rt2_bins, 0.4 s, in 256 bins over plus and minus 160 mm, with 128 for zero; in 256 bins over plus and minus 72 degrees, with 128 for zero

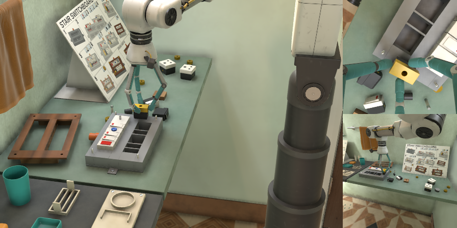R 450 -189 73, 0 0 -100, 100 6 0, 30, tips 0 -20 200, 20 11 199, -18 10 199. Base. Camera 88 1057 779, 19 -85 -49, -98 -21 -1

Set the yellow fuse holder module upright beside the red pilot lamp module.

0 128 128 128 128 128 128 243 128 134 127 124 125 127 131 126 127 128 128 128
